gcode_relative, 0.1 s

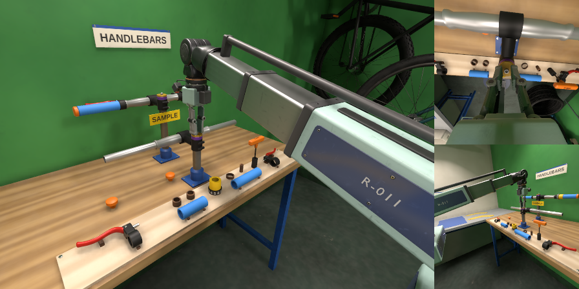R 733 -94 993, 0 0 -100, 13 -99 0, 17. Base. Camera 212 314 1242, 65 -63 -42, -68 -73 3

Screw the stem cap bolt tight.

G91 G1 X0.0 Y0.0 Z0.0 A0.0 B0.0 C11.6 S16.7
